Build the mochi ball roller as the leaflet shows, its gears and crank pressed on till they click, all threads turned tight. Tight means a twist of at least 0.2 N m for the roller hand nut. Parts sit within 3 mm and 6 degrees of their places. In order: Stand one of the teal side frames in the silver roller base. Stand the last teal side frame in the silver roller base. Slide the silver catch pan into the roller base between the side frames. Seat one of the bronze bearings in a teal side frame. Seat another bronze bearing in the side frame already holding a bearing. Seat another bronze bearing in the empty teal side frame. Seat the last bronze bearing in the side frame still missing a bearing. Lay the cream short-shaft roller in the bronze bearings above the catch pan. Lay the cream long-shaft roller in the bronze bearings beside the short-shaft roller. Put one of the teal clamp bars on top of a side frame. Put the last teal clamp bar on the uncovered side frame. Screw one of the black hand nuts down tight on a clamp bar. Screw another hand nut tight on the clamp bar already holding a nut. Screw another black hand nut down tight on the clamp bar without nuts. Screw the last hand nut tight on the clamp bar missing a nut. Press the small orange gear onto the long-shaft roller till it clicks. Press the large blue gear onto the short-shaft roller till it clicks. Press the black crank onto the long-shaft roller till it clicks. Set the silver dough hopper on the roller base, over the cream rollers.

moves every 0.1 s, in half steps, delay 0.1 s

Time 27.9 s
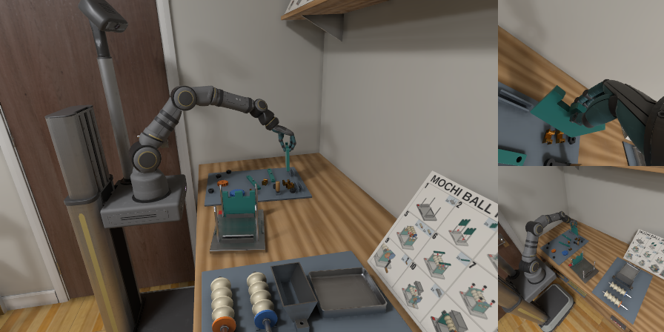C521 R535597547507600496596493473007t511529605i522546606m505549605e435534526

R459448373499540505500
R457450373499540505500
R456452371498540504500
R453454370498540504500
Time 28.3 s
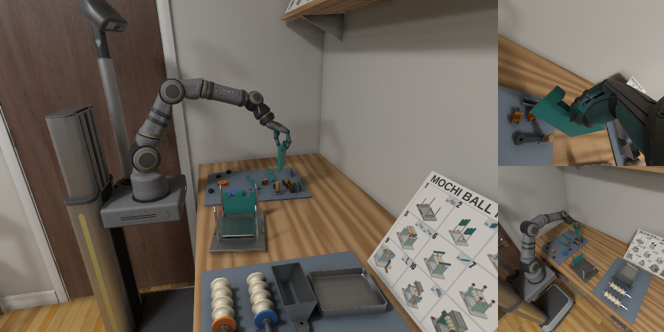C521 R527588525503600495587495450007t511529605i522546606m505549605e427527520

R453456370499540503500t505520493m500492497
R451458371501540502500
R450462369500538500500
R446464370499540498500
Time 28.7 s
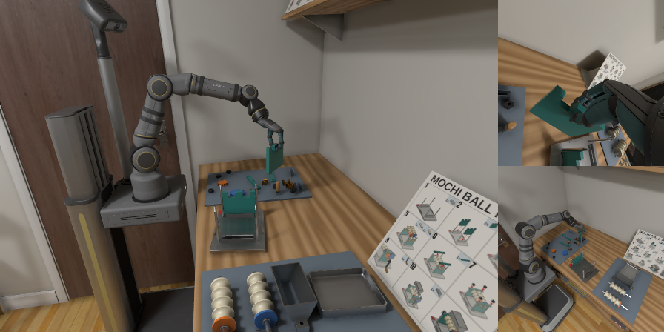C521 R518581501501600495572495431007t512528605i522546606m506549605e419523514

R444466371499540498500
R443470373498540497500
R441474374498540497500
R438480376496542498500
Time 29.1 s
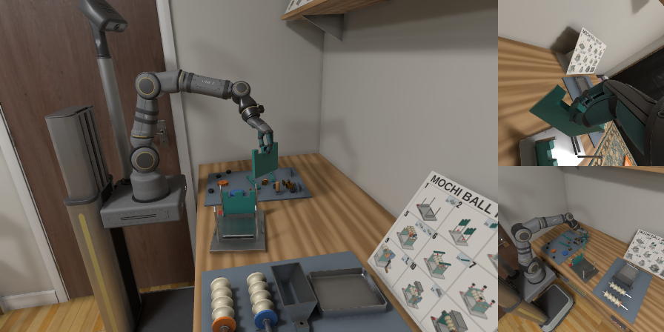C521 R508576478502600494552494415007t512528605i522546606m506549605e413521509

R434486377496544498500
R431494380497544495500
R430504386497544495500
R431516401498540497500
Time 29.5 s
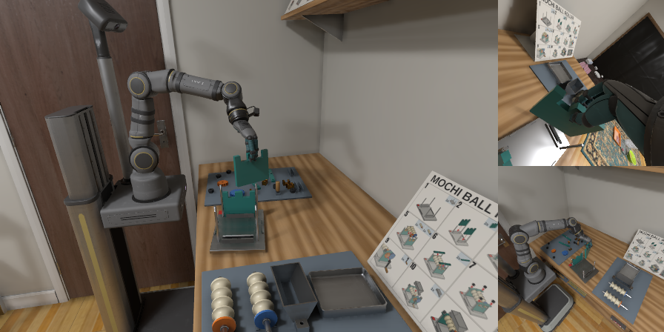C521 R495575457503600492527491404007t512528605i522546606m506549605e409520506

R437528419497534499500
R456534447497522499500
R473532469t505520493m498492496
R490522490500502500500
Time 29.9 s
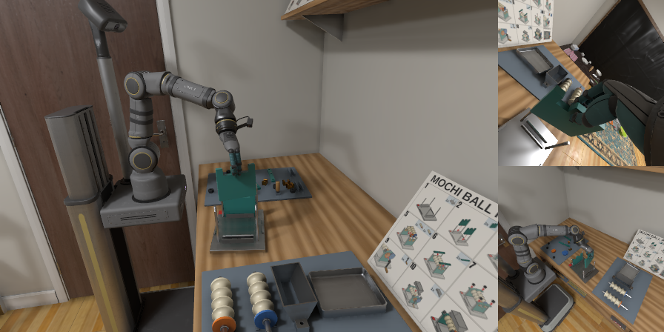C521 R486581445502599490511490401007t512528605i522546606m506549605e408520505

hold
hold
hold
hold
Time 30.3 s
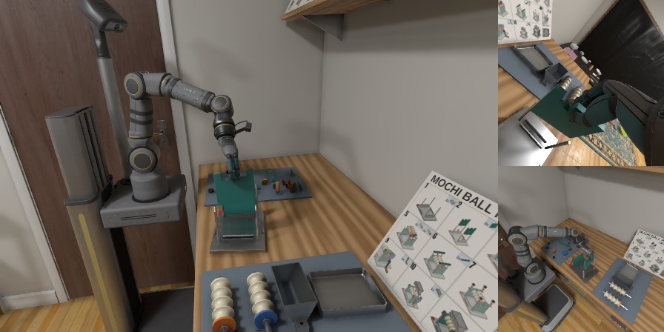C521 R485582445502599490511490401007t513528605i522546606m505549605e408520505

hold
R502498499503504501500
R502498499504510502500
R502498499505514501500
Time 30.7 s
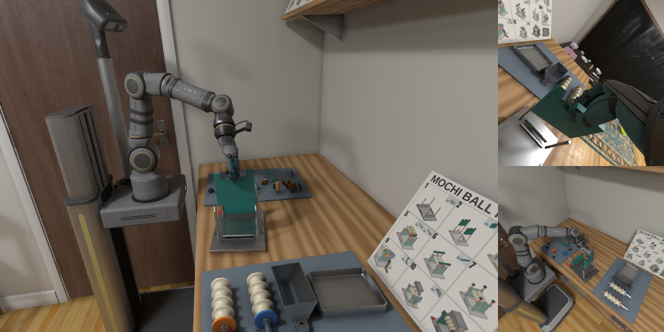C521 R485582445501600491509491401007t513528605i522546606m505549605e409520505

R502502499505514501500
R502508499
R502520499503504501500
R502530499
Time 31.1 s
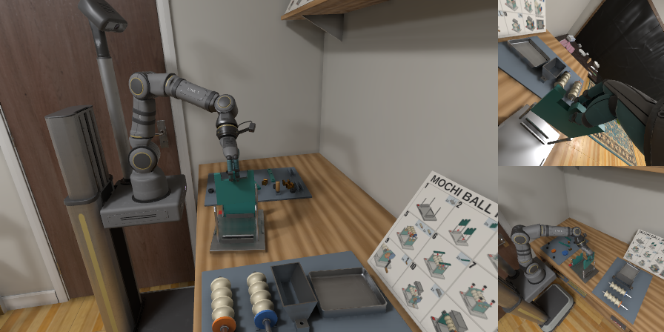C521 R485584445500600494503494400007t513528605i522546606m505549605e412521506

R500540500
R500548500
R500550500
R497548499
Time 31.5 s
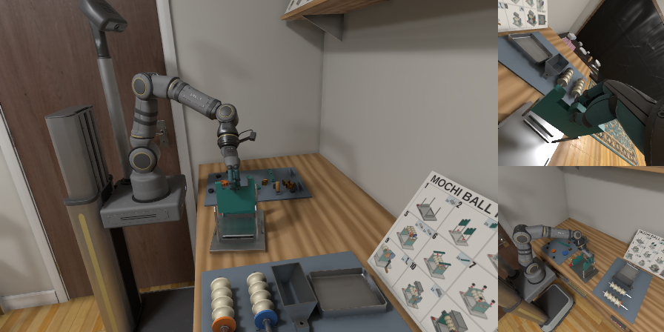C521 R485592445500600494503494400007t513528605i522546606m505549605e415522506

R494544501
R493538500
R493536500500502500500
R497534495500508500500
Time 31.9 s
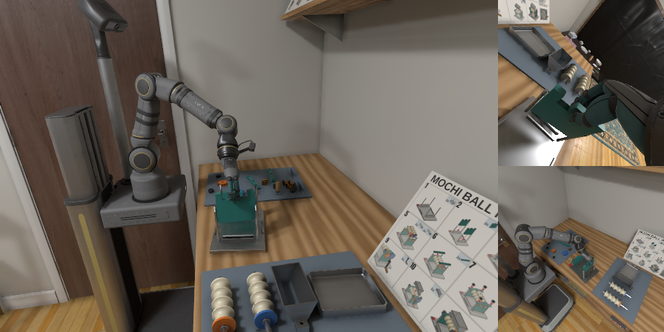C521 R484600445500600494502494400007t513528605i522547606m505548605e417522506

R498534492500516500500
R498530489500520500500t503521492i496487495
R498528489500520500500
R500526493500514500500
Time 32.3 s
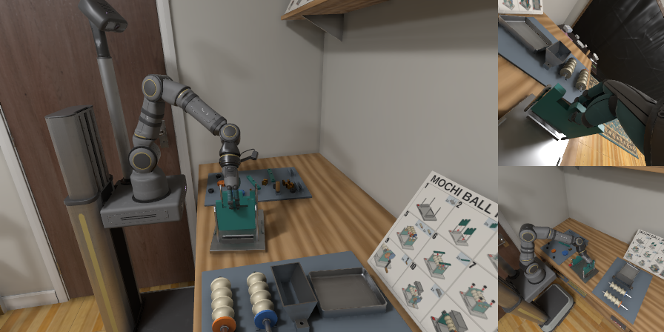C521 R484607443500600494492494400007t514528605i523546606m505548605e423525507

R501524497
R502518499
R502514499
hold
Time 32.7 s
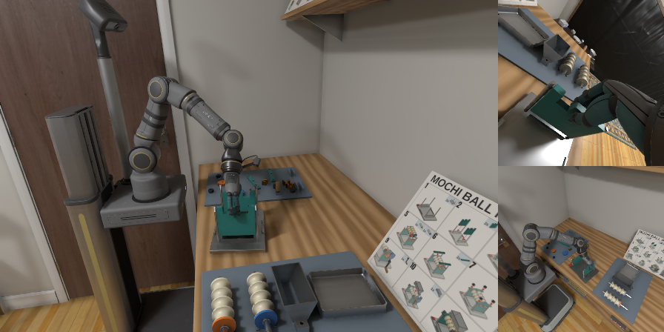C521 R484611443499600494489494401007t513528605i523546606m505548605e427526507

hold
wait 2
R500502500502500499500
R500506500502498496500
R500510500
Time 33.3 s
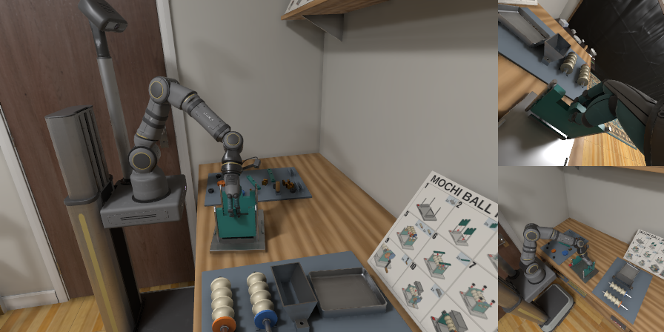C521 R484612443500600495489495401007t513528605i523546606m505548605e427526507

R500510500
R500510500
R500510500
R500510500
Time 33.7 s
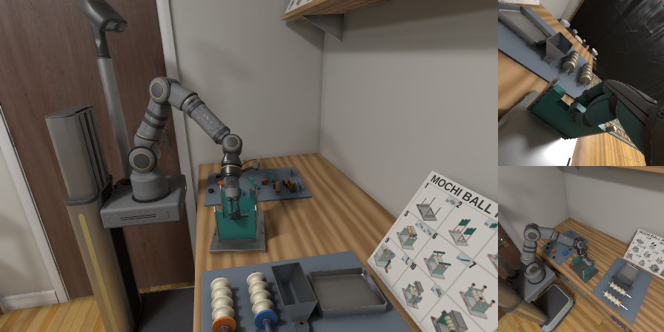C521 R484614443501600495490495401007t513528605i523546606m505548605e428527507

R500510500
R500510500
R500510500
hold
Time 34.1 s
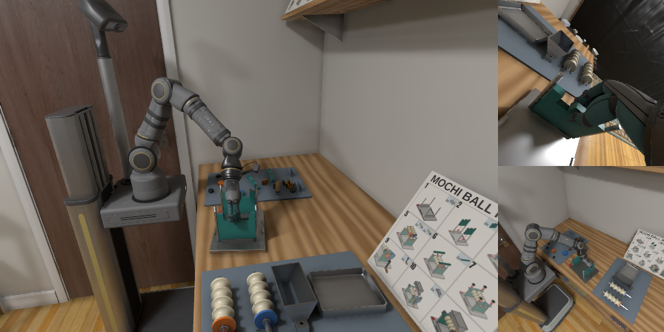C521 R484616443501600495490495401007t513528605i523546606m505548605e429527507

hold
hold
R500498500
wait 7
Rt502515495i496491496m500495498
Rt501505499i499497499m500499499
Rt500499500i500501500m500501500
R500500500t500499500i500501500m500501500
Rt500498500i500502500m500502500
Rt500498500i500502500m500502500
Rt500495499i500508499m500506500
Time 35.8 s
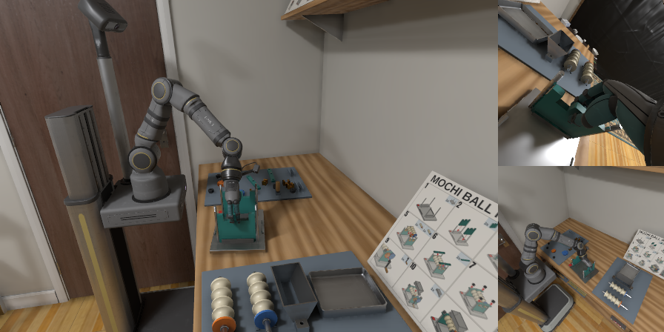C521 R484616443501600495490495401012t513525606i523549606m505550605e429527507

Rt500496499i499508499m500506500
Rt500498499i498506499m500504500
Ri498502500m501501500
Rt500501500
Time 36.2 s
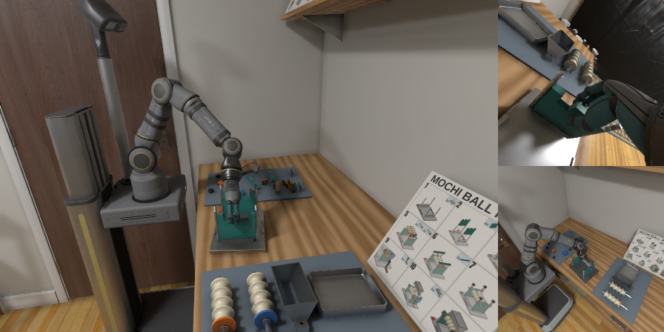C521 R484616443501600495490495401022t513522605i521556605m505556605e429527507

hold
hold
R502484499
R502468499
R505444504501492502500
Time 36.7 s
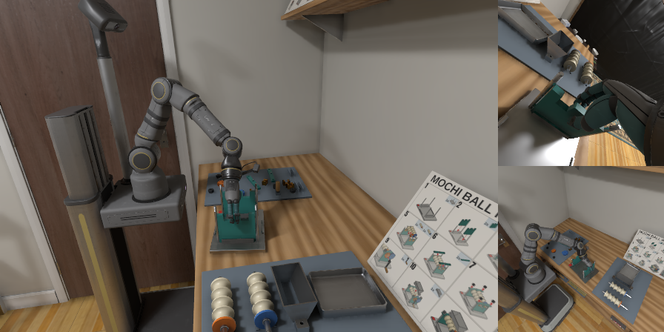C521 R484614443501600495490495401021t513522605i520556606m506556605e428527507

R511432512504484502500
R531428530506470503500
R551436549507460505500
R570458566507452505500
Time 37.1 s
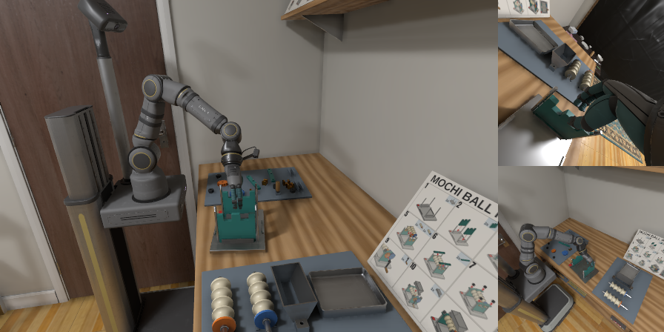C521 R489602447500600498506498400021t513522605i520556606m506556605e421524506

R582480578508450507500
R585504583508450507500
R584522581508450507500
R580538579507450508500
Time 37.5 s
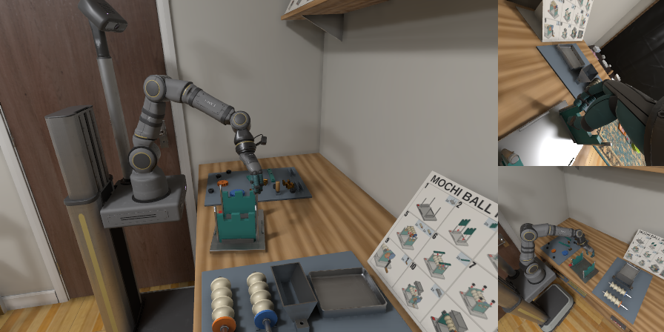C521 R504601462495600502537504407021t513522605i520556606m506556605e425525508

R577548573507452508500
R569552568506456506500
R562546559505460504500
R548528546504470502500
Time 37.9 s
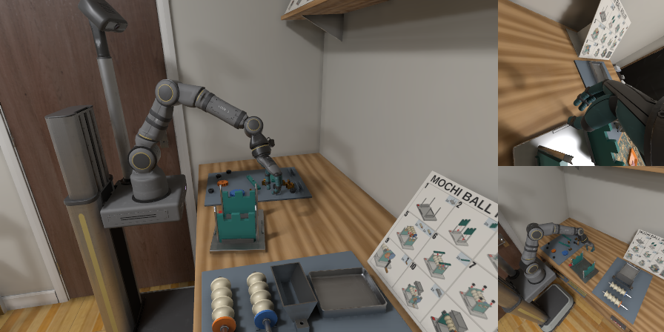C521 R517609475490599504561509421021t513522605i520556606m506556605e433530509

R535510533502482503500
R520502519501492502500
hold
hold
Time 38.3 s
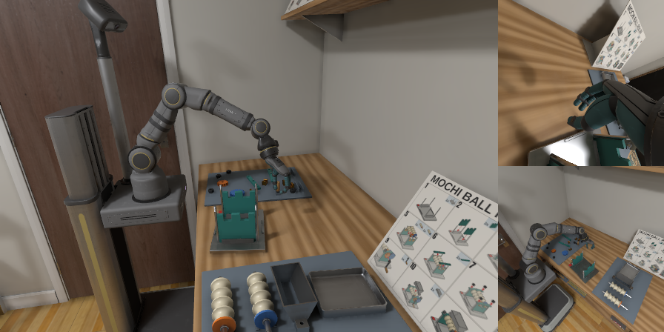C521 R521611479488599503567511427021t513522605i520556606m506556605e436532509

R499498498
hold
hold
B500496500
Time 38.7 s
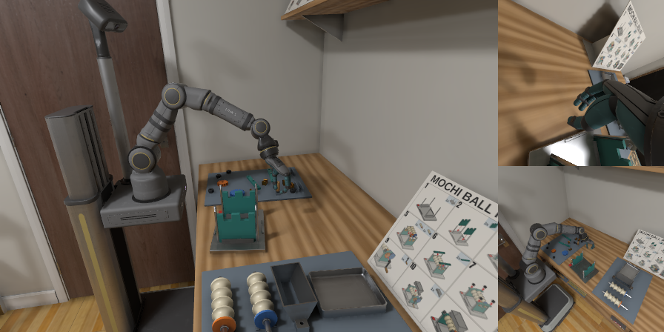C521 R521611479488599503567511427021t513522605i520556606m506556605e436532509

B501488500
B502478500
B502470500
B503462500
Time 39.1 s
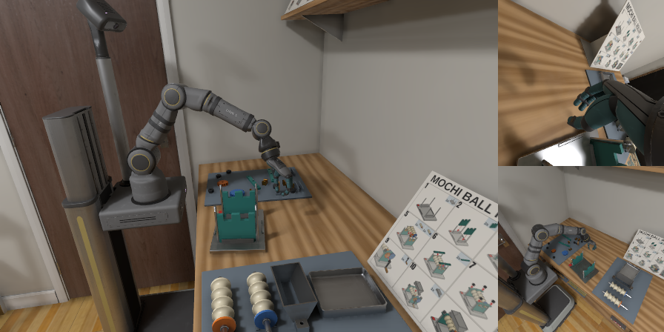C521 R523611471488599503567511427021t513522605i520556606m506556605e438532501

B503455501
B504448501
B504442500
B504437500
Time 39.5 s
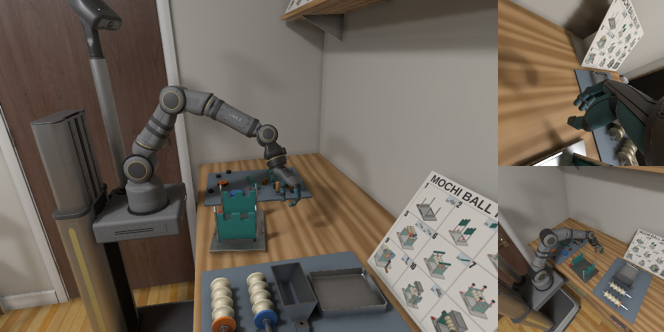C521 R527611450488599503567511427021t513522605i520556606m506556605e442532480

B505433501
B505430501
B505429500
B505429500
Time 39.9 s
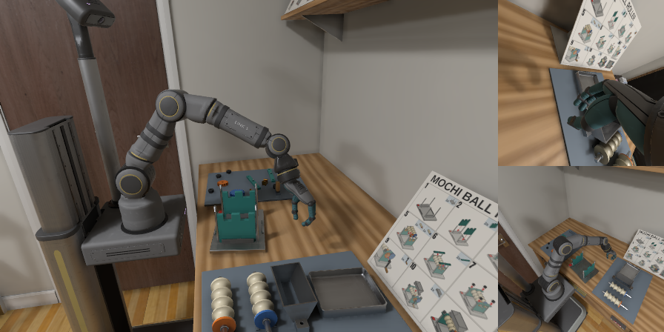C521 R533611421488599503567511427021t513522605i520556606m506556605e448532451

B505430501
B505432501
B505434500
B505438500
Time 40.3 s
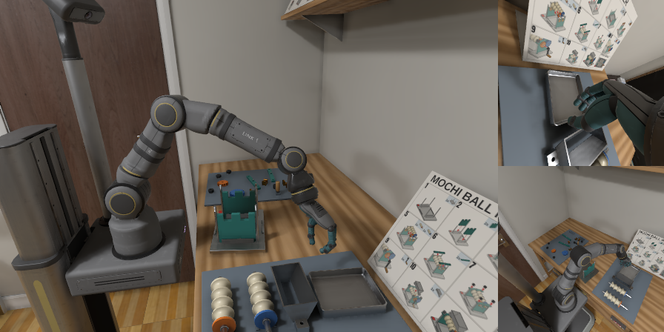C521 R539611392488599503568511427021t513522605i520556606m506556605e453532422

B504444501
B503450501
B503457500
B503465500
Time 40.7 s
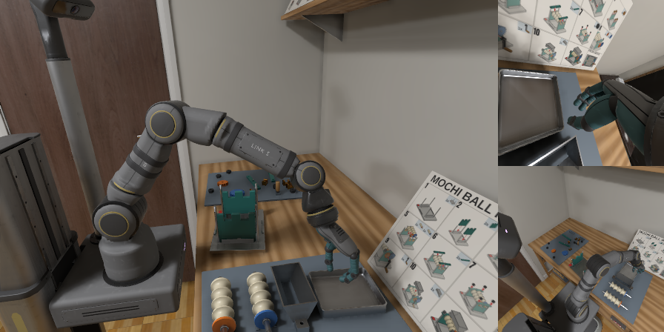C521 R543611371488599503568511427021t513522605i520556606m506556605e458532400

B502473500
B501482500
B501491500
hold
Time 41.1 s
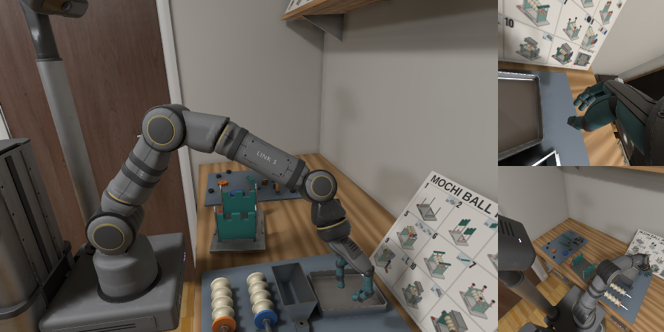C521 R545611362488599504568511427021t513522605i520556606m506556605e460532392

hold
hold
hold
R509488508501488502500
R523480519504476502500
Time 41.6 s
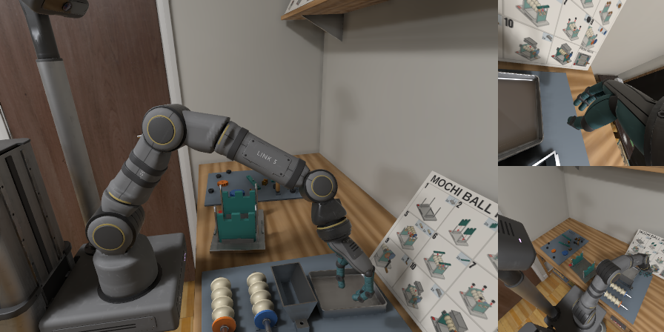C521 R545611363488599503568511427021t513522605i520556606m506556605e460532392

R544482540506462506500
R561496557509456508500
R571512567509450508500
R572526569509446508500
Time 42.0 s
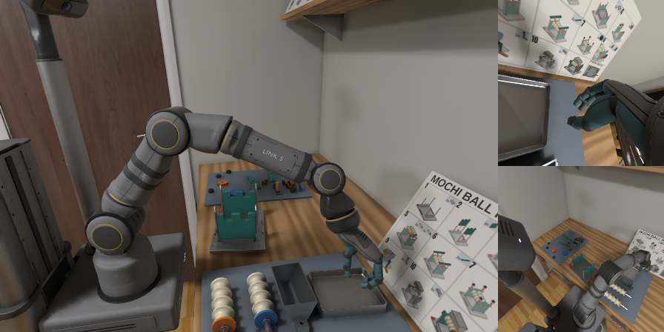C521 R553609371483598504582516446021t513522605i520556606m506556605e465536390

R565538564508442507500
R559546558507442505500
R550554550509442504500
R542558541509446504500
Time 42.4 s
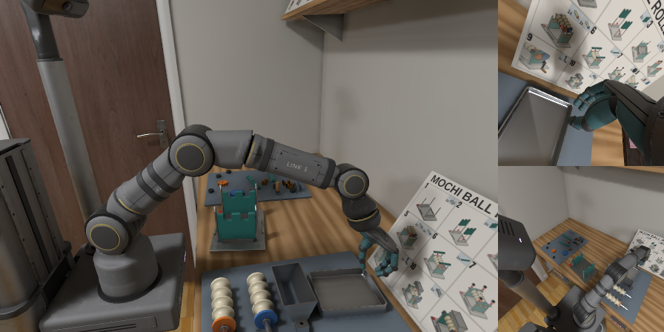C521 R565615382477597501595523479021t513522605i520556606m506556605e475547386

R528554528507456505500
R516544516505470504500
R507526508503484501500
hold
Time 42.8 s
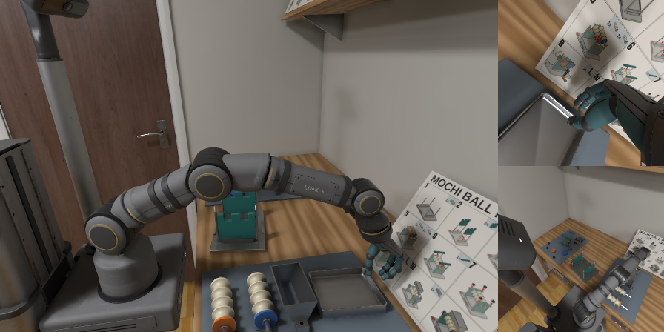C521 R570625387474597499596526505021t513522605i520556606m506556605e480556384

hold
hold
R500514500t500501500i500499500m500499500
R500530500
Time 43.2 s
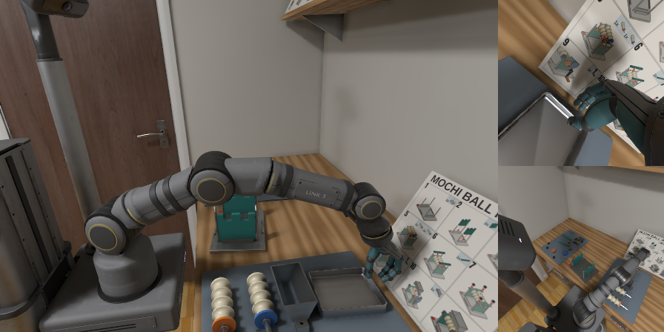C521 R570625387474597499596526506021t513523605i520556606m506556605e480557384

R500540500
R500540500
R500530500
R499522498
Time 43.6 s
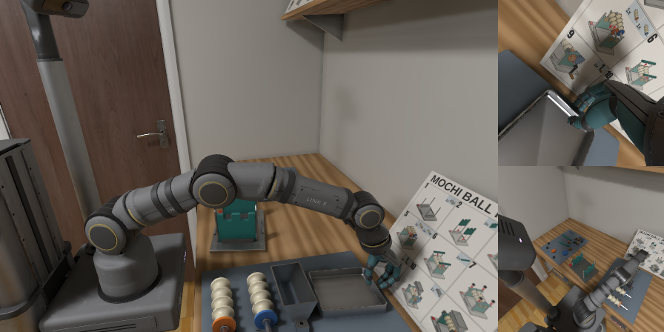C521 R570632387474597499596526506019t513523605i520555606m506555605e481559383

R499510498
hold
hold
hold
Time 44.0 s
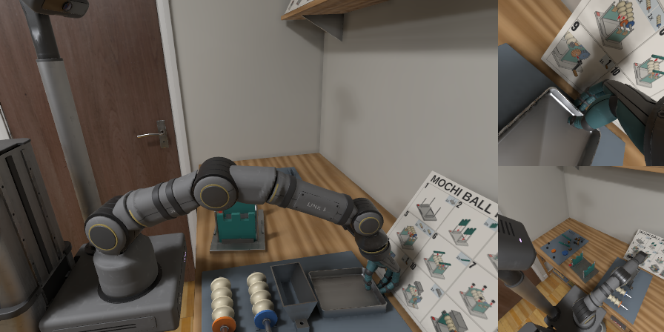C521 R570634387474597499597526506019t513523605i520555606m506555605e482560383

Rt500506500i500494500m500495500
hold
Rt500506500i500494500m500495500
Rt500506500i500494500m500495500
Rt500505500i500494500m500495500
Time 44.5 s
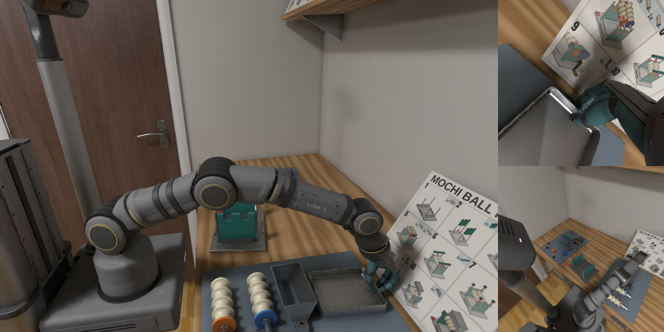C521 R570634387474597499596526506006t513530605i521548606m506549605e482559383

Rt500506499i499493499m500495500
R500500500t500505500i499499499m500495500
Rt500509497i498494498m499497498
Rt502523489i497488495m499491494
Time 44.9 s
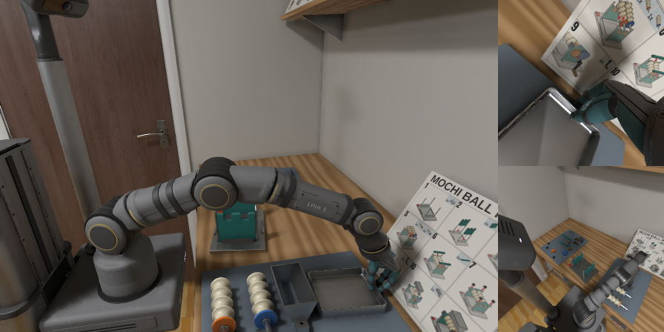C521 R570634387474597499596526506000t513533605i520545606m505545605e482560383

Rt505535478i495481491m498485490
Rt506537476i494480490m498484490
Rm498483490
R501488502
R503470505
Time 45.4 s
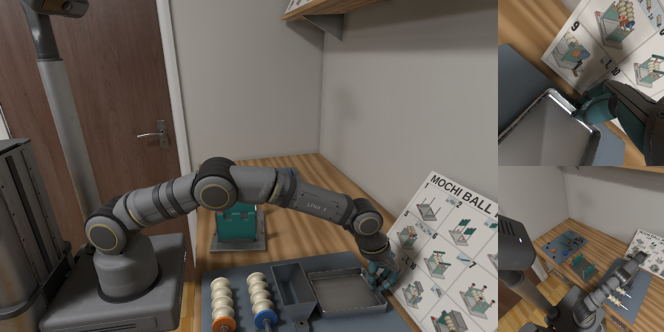C521 R570635387475597499597525506000t513534604i521543605m505545605e482559383

R507444524t506537476
R508420551499502503500
R498406580497504506500
R479406600494506506500
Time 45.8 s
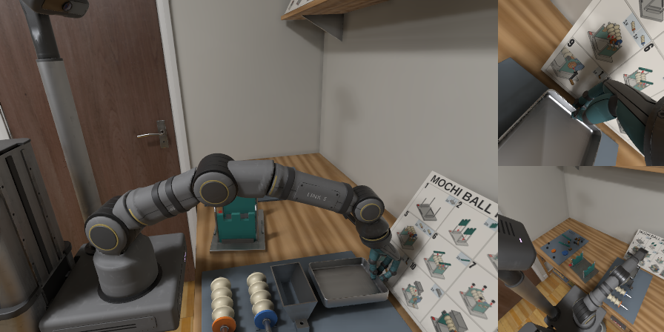C521 R571624393474597499596526505000t512534604i521543605m505544605e481557388

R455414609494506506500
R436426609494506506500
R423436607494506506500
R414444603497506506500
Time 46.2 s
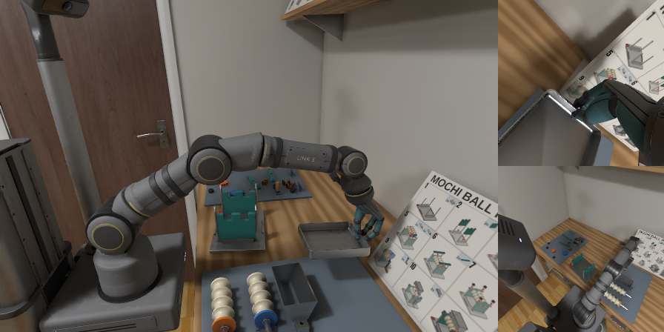C521 R563609412471596496596529501000t512534604i521543605m505544605e474546398

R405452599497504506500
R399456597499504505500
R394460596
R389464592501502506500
